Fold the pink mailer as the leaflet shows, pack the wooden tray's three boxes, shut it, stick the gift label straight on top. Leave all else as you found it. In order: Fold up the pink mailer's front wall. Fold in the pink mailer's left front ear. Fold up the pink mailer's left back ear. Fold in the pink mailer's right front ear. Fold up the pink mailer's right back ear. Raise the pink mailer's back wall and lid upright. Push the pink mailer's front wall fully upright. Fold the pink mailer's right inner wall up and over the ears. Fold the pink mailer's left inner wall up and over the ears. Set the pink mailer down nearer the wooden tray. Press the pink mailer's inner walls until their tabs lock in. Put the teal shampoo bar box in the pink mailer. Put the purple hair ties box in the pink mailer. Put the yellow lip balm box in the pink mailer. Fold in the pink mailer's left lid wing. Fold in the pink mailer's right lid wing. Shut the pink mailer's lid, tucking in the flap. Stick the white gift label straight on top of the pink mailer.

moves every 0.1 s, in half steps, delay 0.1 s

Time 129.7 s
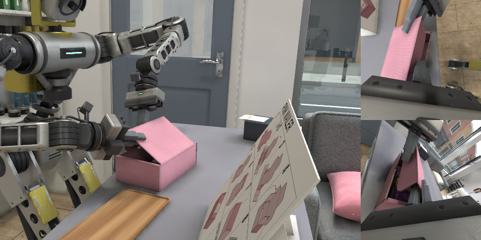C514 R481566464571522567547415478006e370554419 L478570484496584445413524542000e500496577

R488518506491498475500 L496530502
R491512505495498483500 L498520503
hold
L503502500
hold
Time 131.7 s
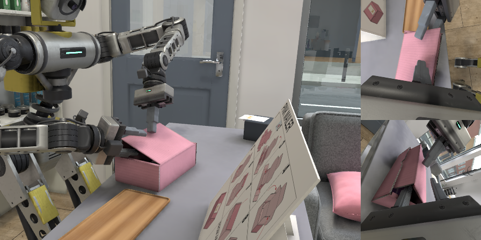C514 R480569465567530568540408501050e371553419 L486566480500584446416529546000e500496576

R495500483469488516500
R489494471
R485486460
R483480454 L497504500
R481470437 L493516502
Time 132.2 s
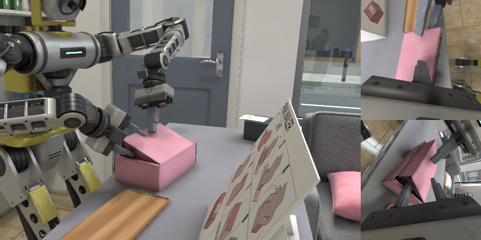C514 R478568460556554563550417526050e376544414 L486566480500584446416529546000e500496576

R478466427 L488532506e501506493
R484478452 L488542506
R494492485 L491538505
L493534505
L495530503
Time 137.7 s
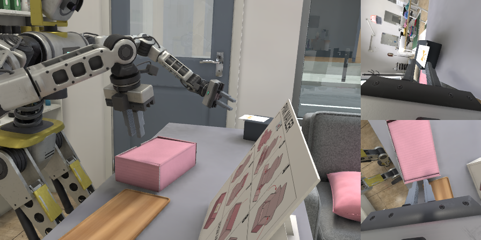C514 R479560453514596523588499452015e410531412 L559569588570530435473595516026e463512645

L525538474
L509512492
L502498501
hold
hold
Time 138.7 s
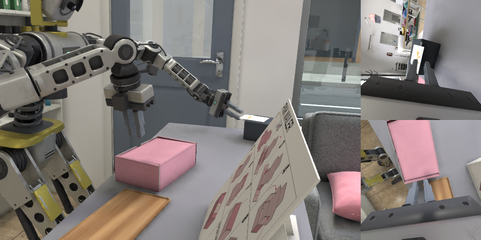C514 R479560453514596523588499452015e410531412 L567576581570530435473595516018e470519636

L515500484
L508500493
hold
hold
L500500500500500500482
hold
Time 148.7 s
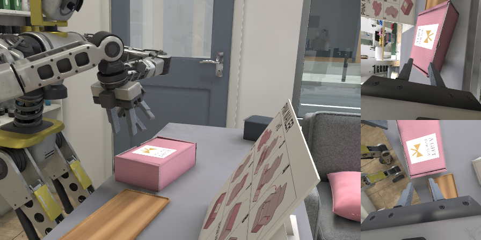C514 R471559453513596523589499454040e403528410 L481565498561558446448581527040e484527590

hold
hold
hold
hold
hold
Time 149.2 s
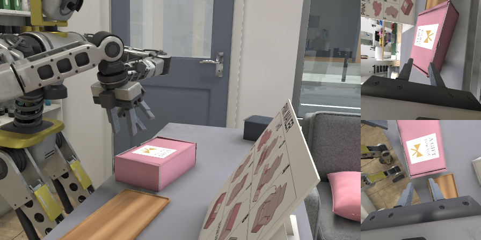C514 R471559453513596523589499454040e403528410 L481565498561558446448581527040e484527590

done
